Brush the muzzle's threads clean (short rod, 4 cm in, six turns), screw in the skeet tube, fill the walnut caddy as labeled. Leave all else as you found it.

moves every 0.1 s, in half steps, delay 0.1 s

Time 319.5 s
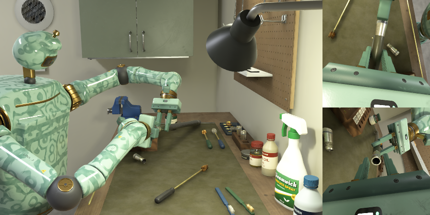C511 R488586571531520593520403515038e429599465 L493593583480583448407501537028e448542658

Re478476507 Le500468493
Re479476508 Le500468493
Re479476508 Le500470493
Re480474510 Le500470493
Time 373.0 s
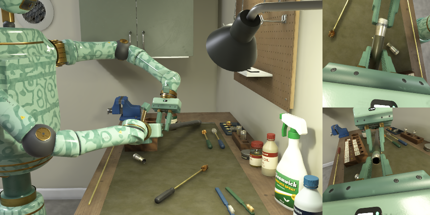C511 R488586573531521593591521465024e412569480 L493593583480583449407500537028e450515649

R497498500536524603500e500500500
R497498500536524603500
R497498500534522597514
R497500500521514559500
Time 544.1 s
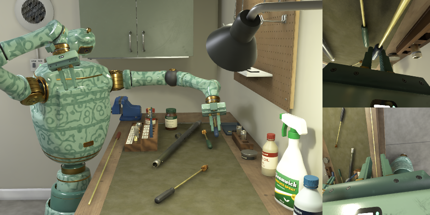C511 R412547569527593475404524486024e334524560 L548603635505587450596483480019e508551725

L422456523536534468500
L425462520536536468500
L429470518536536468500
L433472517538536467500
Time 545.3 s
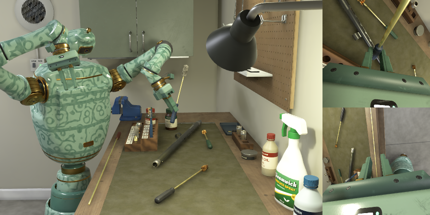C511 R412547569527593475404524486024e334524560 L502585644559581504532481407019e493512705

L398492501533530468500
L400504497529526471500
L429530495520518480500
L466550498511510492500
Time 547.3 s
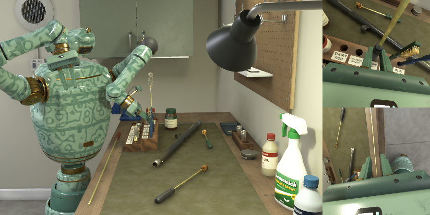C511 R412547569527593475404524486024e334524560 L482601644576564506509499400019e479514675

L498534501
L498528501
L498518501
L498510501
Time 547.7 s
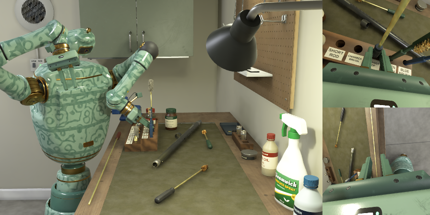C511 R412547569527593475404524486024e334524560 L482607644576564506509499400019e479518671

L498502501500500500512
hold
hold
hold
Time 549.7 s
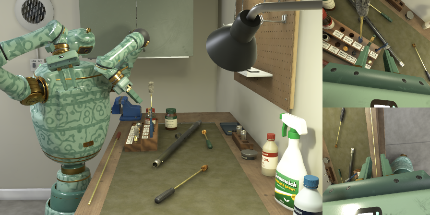C511 R412547569527593475404524486024e334524560 L472567623562578512535486408038e468502679

L582434459481472519500
L601458475478470521500
L614486495475466523500e567534530
L617510513472464526500
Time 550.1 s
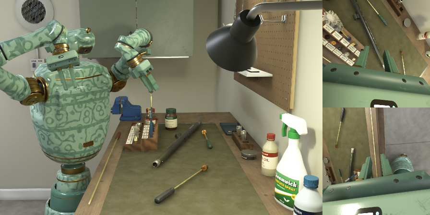C511 R412547569527593475404524486024e334525560 L495558617543590511562480424038e476505683

L611530525467462529500
L601542532463462530500
L596552539460460530500
L591560542461460529500
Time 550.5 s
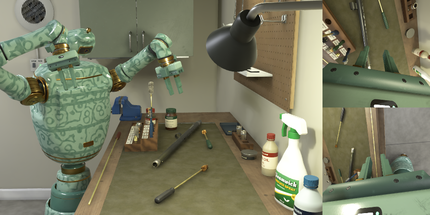C511 R412547569527593475404524486024e334525560 L514566623523597497582479448038e494518698

L585568544461462529500
L579572543463464527500
L576574546466466525500
L572578546471468521500
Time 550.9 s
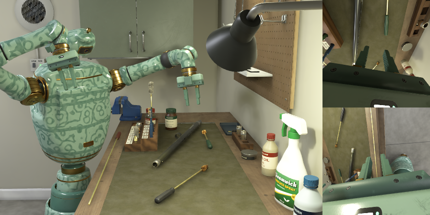C511 R412547569527593475404524486024e334525560 L532581633507596474597487478038e505535716

L567584543474472519500
L560590538478476517500
L542584526482482513500
L528574514487486510500
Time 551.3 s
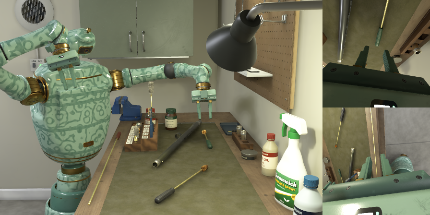C511 R412547569527593475404524486024e334525560 L544600641501591459600498498038e508550727

L512542503494492505500
L503512500
hold
hold
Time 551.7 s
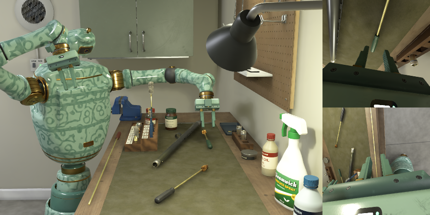C511 R412547569527593475404524486024e334524560 L546606641500590456600500501038e508553727

L496530485
L495560469499502498500
L495568464
L497556470500502500500
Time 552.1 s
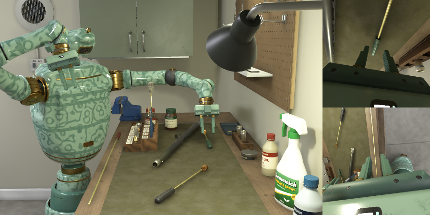C511 R412547569527593475404524486024e334525560 L545617635500590456600500500038e508557723

L497542480
L498528487
L500516493
L499508496
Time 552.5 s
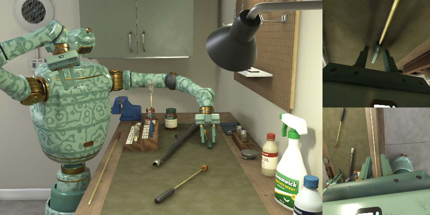C511 R412547569527593475404524486024e334524560 L545623632500590456600500500038e509561718

L499504498
hold
hold
L500498500500500500462
hold
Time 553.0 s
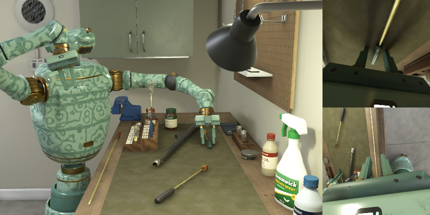C511 R412547569527593475404524486024e334524560 L545623632500590456600500500038e509561718

hold
hold
hold
hold
L498488501
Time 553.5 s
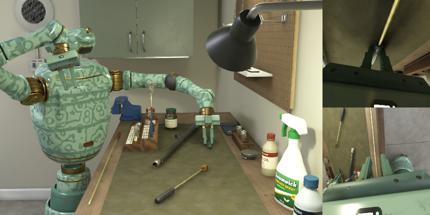C511 R412547569527593475404524486024e334525560 L545623632500590456600500500019e509561718

L498476501502500499500
L498456504505504496500
L493438508507506492500
L482418516511512484500
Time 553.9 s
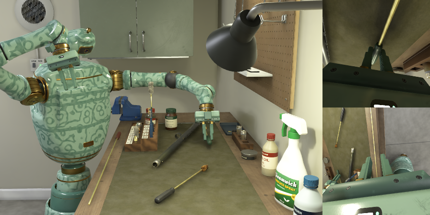C511 R412547569527593475404524486024e334524560 L544613633502591460600496496019e509556719

L470406527515516479500
L459402535517520472500
L450404540516526468500e488436544
L442410543517530465500e483442545
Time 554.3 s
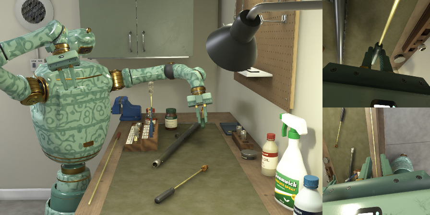C511 R412547569527593475404524486024e334524560 L535592640517593468594475478019e507544727

L441416544517534462500e481448544
L438422544520538463500
L434426542524538465500
L432432543529538466500
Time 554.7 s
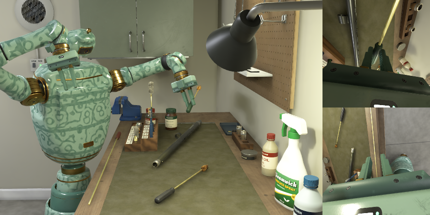C511 R412547569527593475404524486024e334525560 L522576650535590475575457449019e502533736

L431438541535536467500
L428444541543530468500
L427450539546524468500
L422458536549518469500e461420454
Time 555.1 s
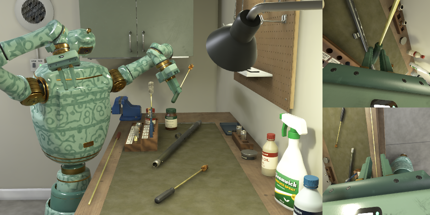C511 R412547569527593475404524486024e334525560 L507564658553585493551462423019e496519734

L417468532551514467500e454418435
L411488521551510467500
L412512508549508466500
L426544490544508465500
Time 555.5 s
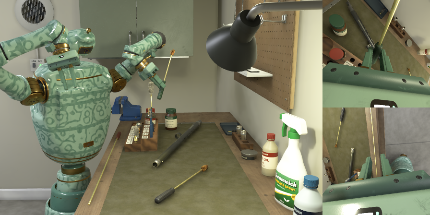C511 R412547569527593475404524486024e334525560 L488564661573566517537482409019e485502715

L443572477538508467500
L465592473533510473500
L485598476526512478500
L495592486519510486500
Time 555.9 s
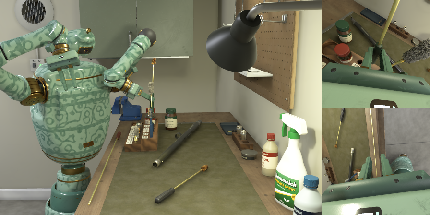C511 R412547569527593475404524486024e334525560 L482581656585548524529496405019e475506681

L498574494510506493500
L497542500502504499500
L498514501
hold
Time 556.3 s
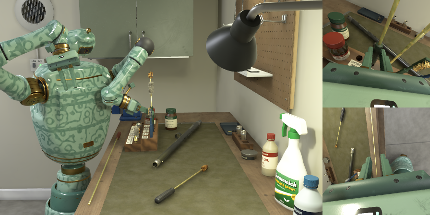C511 R412547569527593475404524486024e334525560 L482591656587544523526499403019e474513671

hold
L502508503
L505520504
L505522504502500499500
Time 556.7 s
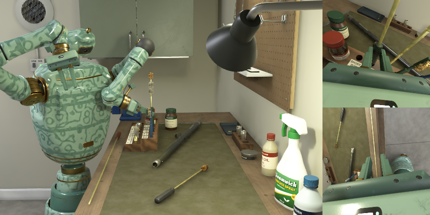C511 R412547569527593475404524486024e334525560 L483593656587544523526499403019e475514670

L501520502
L498512501
hold
hold
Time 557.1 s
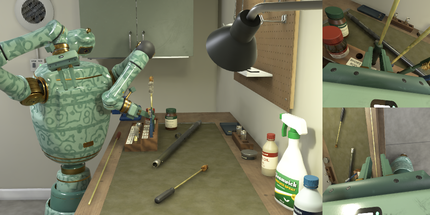C511 R412547569527593475404524486024e334525560 L483596656587544523526500403019e475517668

hold
L501516502
L501532502
L500538500
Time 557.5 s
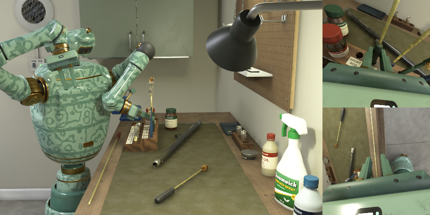C511 R411547569527593475404524486024e334525560 L483600656587544523526499403019e476520667

L500538500
L501530502
L501520502
L501510502
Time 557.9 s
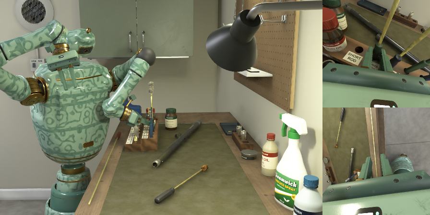C511 R412547569527593475404524486024e334525560 L483606656587544523526500403019e476525663

L501504502500500500512
hold
hold
hold
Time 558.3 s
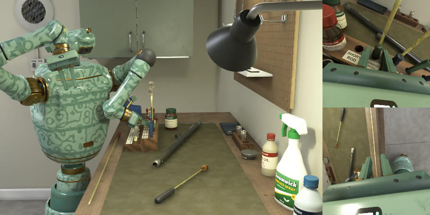C511 R412547569527593475404524486024e334525560 L483607656587544523526500403031e476526663

hold
hold
L490494497
L478488494
L464482492
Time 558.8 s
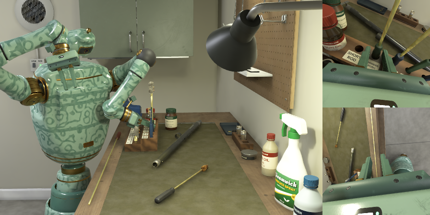C511 R412547569527593475404524486024e334525560 L481606656587544523526500403031e475525662

L454472489497500502500
L450444483487494510500e497464520
L453422480474488519500
L464418482462478523500
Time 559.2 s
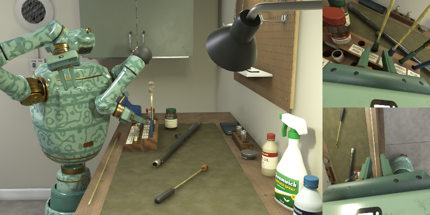C511 R412547568527593475404524486024e334524560 L472597652584550522529494404031e474518666

L473426487456468525500
L480436493455464526500
L485442496456462528500
L486446498459460528500
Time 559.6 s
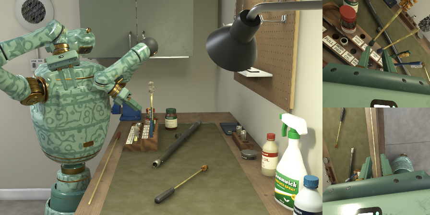C511 R412547569527593475404524486024e334525560 L466582650567571520552473419031e483513681

L486444501461462531500
L487432502465468536500
L490418507467480539500e542512581
L498412517482510533500e528500581
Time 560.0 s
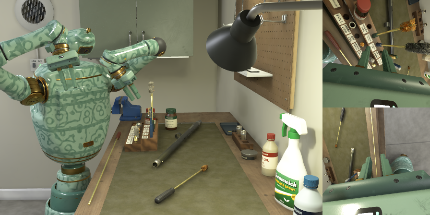C511 R412547569527593475404524486024e334525560 L463568650542590512578471444031e492514697

L505414526495540521500e510484580
L509424528503556508500
L514438529506562498500
L519446533505562494500
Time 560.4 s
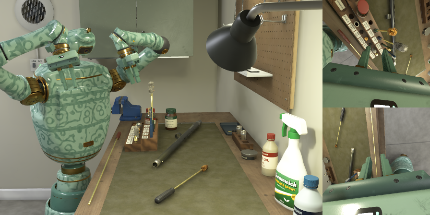C511 R412547569527593475404524486024e334525560 L465549655531595496557478420031e492510714

L524452539501562492500
L532456553498562491500
L539458566497558492500
L540468570495542496500
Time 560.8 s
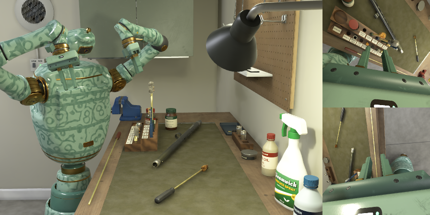C511 R412547569527593475404524486024e334525560 L470541664532593483520476405031e492513734

L535482564494526502500
L521494539498512504500
hold
hold
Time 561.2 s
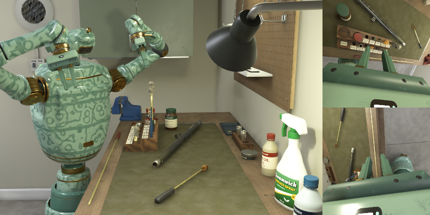C511 R412547569527593475404524486024e334524560 L476537675527593474503472404031e492519746

L499498498
hold
hold
B500499503
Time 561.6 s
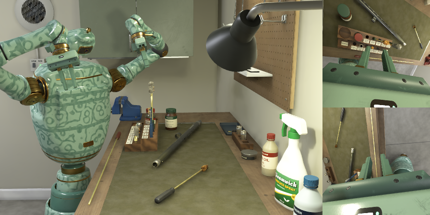C511 R412547569527593475404524486024e334524560 L476537675527593475504473404031e492519746

B500496510
B500493517
B500491524
B501489531
